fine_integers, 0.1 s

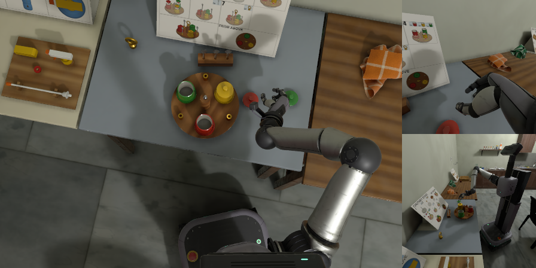R 552 -221 96, 70 17 -69, 24 -97 1, 15, tips 13 20 105, 13 59 105, 5 36 62, -8 34 56. Base. Camera 210 71 1411, 19 -4 -98, -21 -98 0
55168,-22056,9650,-27887,-3511,-11900,1503,1292,1992,10475,1252,5899,10534,541,3612,6222,-825,3384,5552,0,0,0

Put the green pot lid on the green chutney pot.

53988,-27255,6910,-28201,-2610,-12016,1491,1355,1953,10469,1237,5878,10528,537,3625,6246,-823,3385,5563,2,-6,2
